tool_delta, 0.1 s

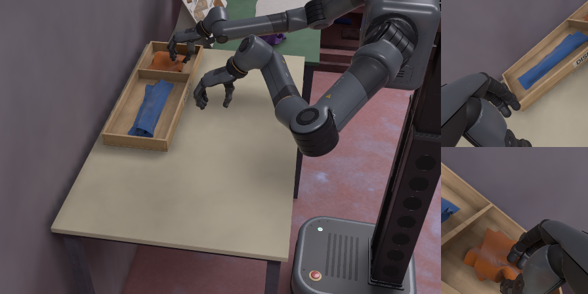R -154 1074 1783, -23 97 4, -96 -23 15, 26, tips 17 26 123, 25 68 125, 6 68 124, -14 68 121. L -16 937 1311, -3 100 0, 98 3 -20, 45, tips 17 -16 124, 26 -78 125, 6 -78 125, -15 -78 121. Base. Camera 1120, 0 65 76, 100 0 0

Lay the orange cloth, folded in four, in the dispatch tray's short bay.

R501505466507500500508t500494500i501506500m500506500r499506500 L500500500500500500501t500500500i500500500m500500500r500500500
